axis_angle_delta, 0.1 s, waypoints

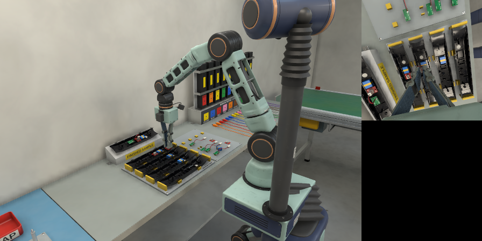R 500 19 887, 0 -1 -100, -100 1 0, 8. Base. Camera -306 800 1448, 63 -68 -37, -74 -67 -3

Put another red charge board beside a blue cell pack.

position: -0.7 2.8 -1.5; rotation: 0.10 0.00 -0.99 2.7; gripper: 0.0
base: 0.0 0.0 0.0
